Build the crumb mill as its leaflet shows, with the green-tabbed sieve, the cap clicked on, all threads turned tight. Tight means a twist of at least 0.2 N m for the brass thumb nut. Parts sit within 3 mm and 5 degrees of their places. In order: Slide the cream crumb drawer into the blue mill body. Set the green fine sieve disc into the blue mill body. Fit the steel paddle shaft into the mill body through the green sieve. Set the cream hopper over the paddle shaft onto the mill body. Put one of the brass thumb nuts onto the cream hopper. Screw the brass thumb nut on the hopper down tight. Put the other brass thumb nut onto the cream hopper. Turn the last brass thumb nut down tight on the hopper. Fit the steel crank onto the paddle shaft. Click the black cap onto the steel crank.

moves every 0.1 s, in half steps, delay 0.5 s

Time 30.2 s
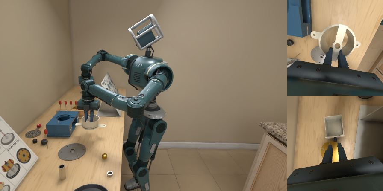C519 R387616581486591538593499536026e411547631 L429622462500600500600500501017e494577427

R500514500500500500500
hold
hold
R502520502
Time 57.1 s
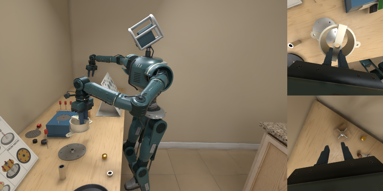C519 R365613699480597515562501579038e447557667 L427614444500600500540500592017e498574424

hold
hold
R494520504500502500500
R490540508
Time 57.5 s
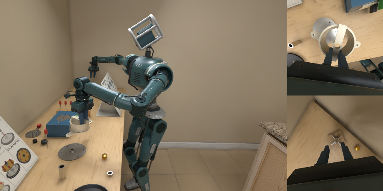C519 R365618705479597514555500583038e445557666 L427614444500600500540500592017e498574424

R490546510500502500500
R494544508
R498540504500502502500
R500538502
R500534500500500500500
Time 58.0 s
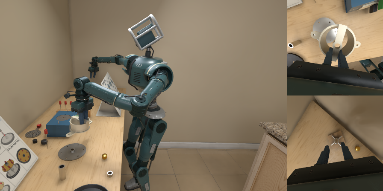C519 R364622706479597515556500583038e442557665 L427614444500600500540500592017e498574424

R498528500
R500522498
Re502508498
hold
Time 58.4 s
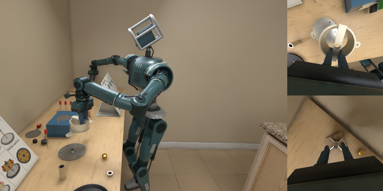C519 R364631707478596515557500582038e438558662 L427614444500600500540500592017e498574424

hold
hold
R500500500500500500462
hold
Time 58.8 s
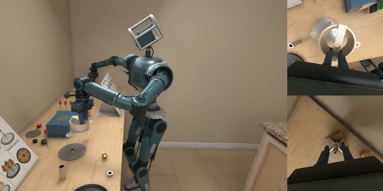C519 R363636707478597515557500582038e436560661 L427614444500600500540500592017e498574424

hold
hold
hold
hold
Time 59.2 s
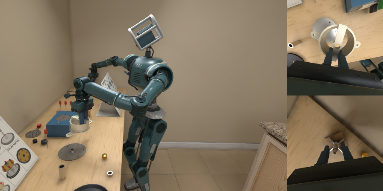C519 R364636707479597515557500582038e436560661 L427614444500600500540500592017e498574424

R500498500
R500482500
R500460502
R500452502
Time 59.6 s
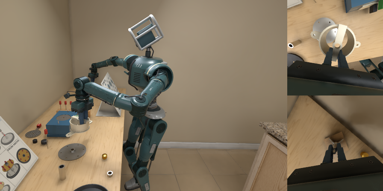C519 R364636707479597515557500582013e436560661 L427614444500600500540500592017e498574424

R500456500
R500472500
hold
R500498500
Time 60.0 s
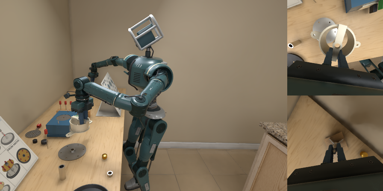C519 R363630707479597515557500582013e438559662 L427614444500600500540500592017e498574424

hold
R500498496
R503492476500496500500
R504482450500488500500
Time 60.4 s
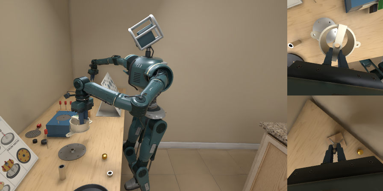C519 R364626707479597515557500582013e440558663 L427614444500600500540500592017e498574424

R507472424500482500500
R507466404500478500500
R508462394500476500500
R508460390498476500500
R510462390498476500500
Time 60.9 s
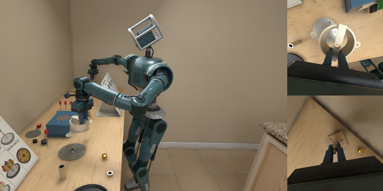C519 R364624702478597514554500584013e444557666 L427614444500600500540500592017e498574424

R510464388498474500500
R510464388500474500500
R508462390500474498500
R508462388498474498500
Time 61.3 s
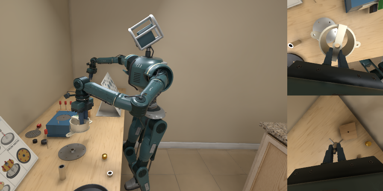C519 R365616680476596511539500592013e453557670 L427614444500600500540500592017e498574424

R508464388498474498500
R510464390500476500500
R510464388500476500500
R510468386500474500500
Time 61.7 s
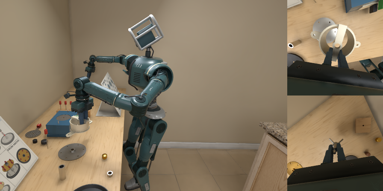C519 R367608657474596506521499598013e455556670 L427614444500600500540500592017e498574424

R508472386498474500500
R510480388498476500500
R510486386500476500500
R510492384500474500500e441492460
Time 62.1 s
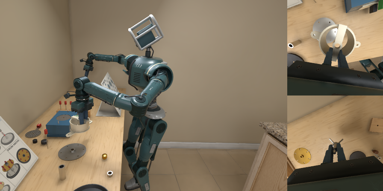C519 R369601633474596501503500600013e449556668 L427614444500600500540500592017e498574424

R510496384500474500500e442488456
R510498384500474500500e440488448
R510498384500476500500e440488444
R510498386498476500500e440492436
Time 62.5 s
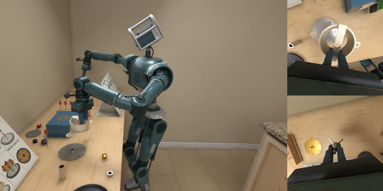C519 R371596608474596496484500599013e438555662 L427614444500600500540500592017e498574424

R510498384498476500500
R510500384500474500500
R510498384500474500500
R510498386500476500500
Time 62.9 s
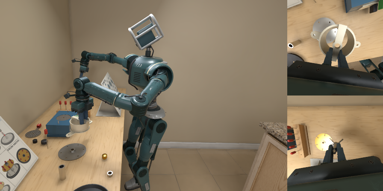C519 R373596583475597492466499594013e425552652 L427614444500600500540500592017e498574424

R512498386498476500500
R512498384498474502500
R510498384500474502500e471492405
R510498384500476500500e478486399
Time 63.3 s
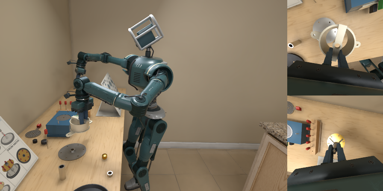C519 R375596555478597487447500585013e413551635 L427614444500600500540500592017e498574424

R512498384500476500500e485490401
R512500386498476502500
R510504386498474502500
R510520390500474500500
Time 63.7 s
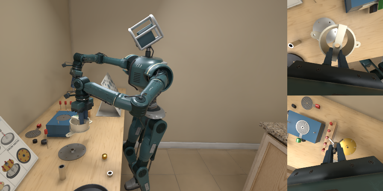C519 R377596534481597483434500575013e405551616 L427614444500600500540500592017e498574424

R510538394500474500500
R509554406498476502500
R507562422498480502500
R504562452500486500500
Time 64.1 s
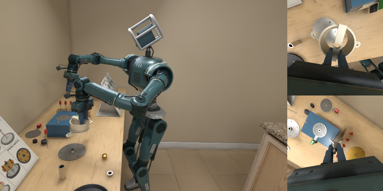C519 R379596509484597480421500562013e403550594 L427614444500600500540500592017e498574424

R501552484500494500500
R498530500
hold
hold
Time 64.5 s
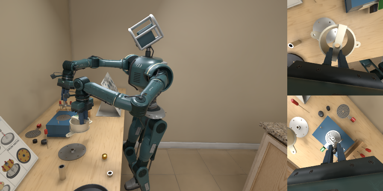C519 R382609487488597477411500546013e406555574 L427614444500600500540500592017e498574424

hold
R496510498
R494520496
R496522498
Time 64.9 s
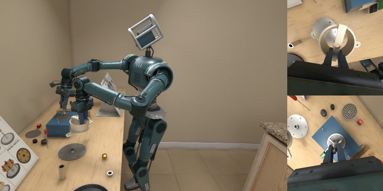C519 R382614486489597477410500544013e407559572 L427614444500600500540500592017e498574424

R500518500
R502516500
R500514500
R500508500
hold
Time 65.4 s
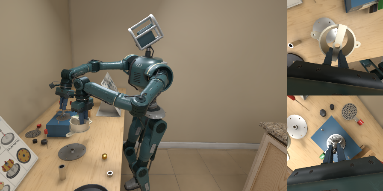C519 R381617486489597477410500545013e407561571 L427614444500600500540500592017e498574424

hold
R500506500502500500513
hold
R500506500
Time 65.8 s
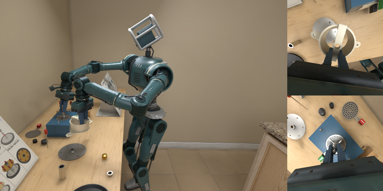C519 R381620486489597477410500545013e407562571 L427614444500600500540500592017e498574424

hold
R500486500 L494486508500498500500
R500460500 L481468519500492500500e476476505
R500436508500502500520 L469446535500486500500e462452509
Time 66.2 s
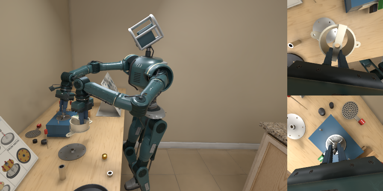C519 R381620486489597477410500545024e408562570 L427614444500600500540500592017e498574424

R499424522500506500500 L458428547500482500500e447430516
R494438550500516500500 L452418554500480500500e441412524
R489470586500526500500 L448412556500478502500
R488496608500534500500 L442426562498476502500e438426546
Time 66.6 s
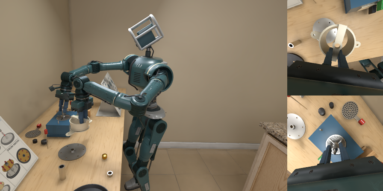C519 R381617485488597477410500545026e407560570 L426611445500600500538500593017e496572425

R488502616500536500500 L431450572500476500500e432440560
R488504618500536500500 L425476577500478500500
R488506616500536498500 L423502581500478502500
R488504614500536498500 L421518581498478502500
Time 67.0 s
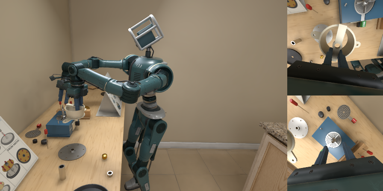C519 R380605496486597479416499554046e404554581 L416595456500600500524500597017e484556430

R488504614500536500500 L421526581500478502500
R488504618502536500500 L436544568500482502500
R488504616502536498500 L465572537500490502500
R490502614500536498500 L486584512
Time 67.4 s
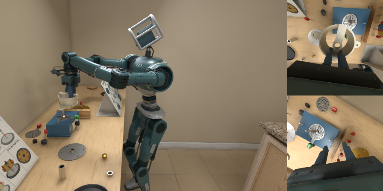C519 R377605523480596483436500577046e403553604 L398589475501600500505500600017e468547445

R490502612500536500500 L496572500
R490502614500536500500 L500544500
R492502616500536500500 L500518500
R494502616502536500500
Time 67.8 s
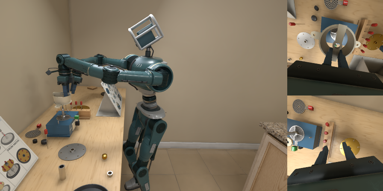C519 R374606548476597489459500591046e407554624 L387601487501600500494500600017e458551462

R496502616502536500500 L500500498
R500502614500534498500
R502502616500536498500
R504500614500536500500
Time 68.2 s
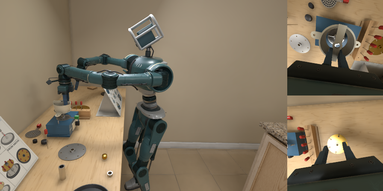C519 R373606573474596496484500599046e417555642 L387609487500600500494500600017e458556462

R504500614500536500500
R506502616502536500500
R508506612502536500500
R512510612500536500500
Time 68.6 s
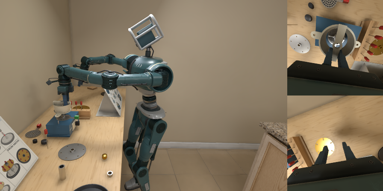C519 R373607595475597502507500600046e429555656 L387609487500600500494500600017e458556462

R514514615500536500500
R516520613500536500500
R520526611500536500500
R520528611502536500500
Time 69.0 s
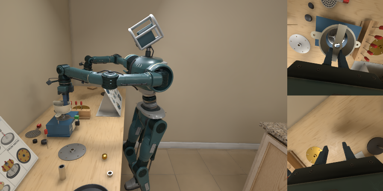C519 R374608622476597510537500593046e443555665 L387609487500600500494500600017e458556462

R520528611502536500500
R522528609500536500500
R522530607500536500500
R522530609500536500500
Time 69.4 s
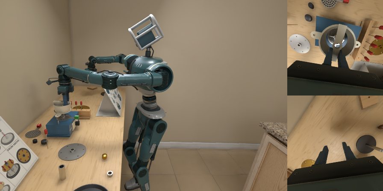C519 R378611643479597514557500582046e456554671 L387609487500600500494500600017e458556462

R522528607500534500500
R522528609500534500500
R520528609502536500500
R522530607502536500500
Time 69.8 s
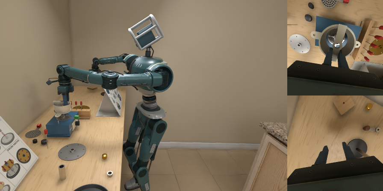C519 R382618667484597520577500563046e464553673 L387609487500600500494500600017e458556462

R522530607500536500500
R520528605500534500500
R520528603500534500500
R515530577502526500500
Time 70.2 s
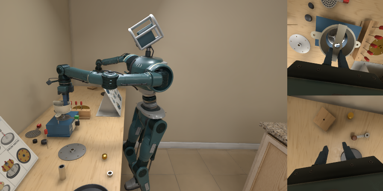C519 R387624690490597524591500541046e465552673 L387609487500600500494500600017e458556462

R509536540502514500500
R502532512
R500516504
Re512518502
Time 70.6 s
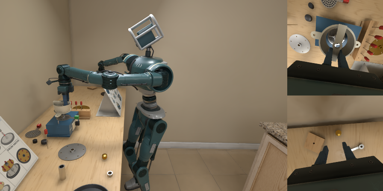C519 R392630713496597525599499516046e460553672 L387609487500600500494500600017e458556462

Re514518504
Re514518504
hold
hold
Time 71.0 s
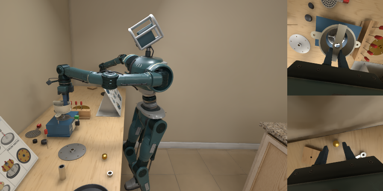C519 R393636718498597526599499510046e455555670 L387609486500600500494500600017e458556462

L500510502500498500500
L500522504500496500500
L500524504
L500520502
L500518500
L500520500
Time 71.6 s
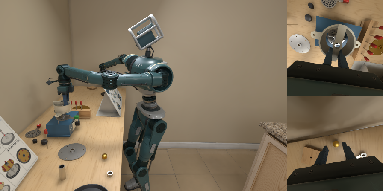C519 R393636718498597526599499510046e455555670 L387610487500600500493500600017e458557462

L500520500
L500520500
L500518500
L500516498
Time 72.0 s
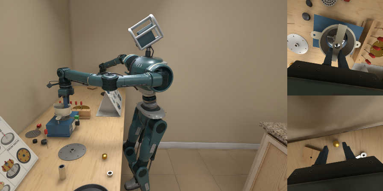C519 R393636718498597526599499510046e455555670 L387614487500600500492500600017e458559462

L500516498
L500514498
L500508500
hold
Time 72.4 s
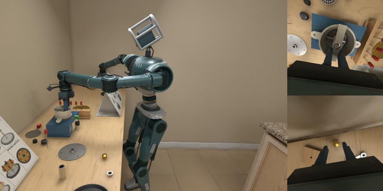C519 R393636718498597526599499510046e455555670 L387619487500600500492500600017e458561462

hold
L500504500500500500513
hold
hold
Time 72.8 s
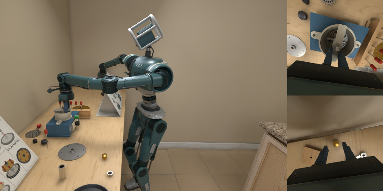C519 R393636718498597526599499510046e455555670 L387621487500600500492500600017e458562462

hold
R502510500 L500490500
R502528502 L500476500
R502542504500500502500 L500466500
R500542504 L500466500
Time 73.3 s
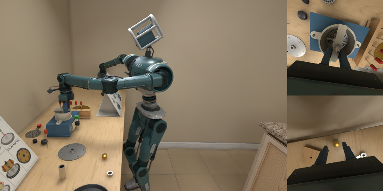C519 R393636718498597526599499510046e455555670 L387622487500600500492500600030e458563462

R500538502 L500474500
R500536500
R500526500
R500512500 L500500500
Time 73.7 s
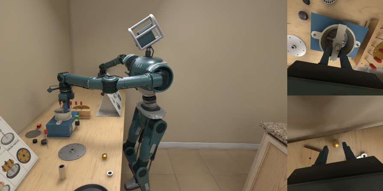C519 R393640719498597526599500510046e453556670 L387618487500600500492500600030e458561462

hold
hold
R498500500500500500460
R498500500500500500460
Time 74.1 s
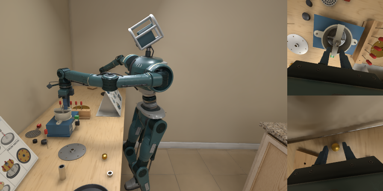C519 R394648719497597526599500510046e448558668 L387614487500600500492500600030e458559462

R500500500500500500460
R502500500500500500465
R500500500
hold
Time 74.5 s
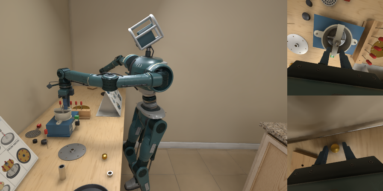C519 R394649719497597526599500510046e448558668 L387614487500600500492500600030e458559462

R500496500
R500478500
R500460500
R502452500
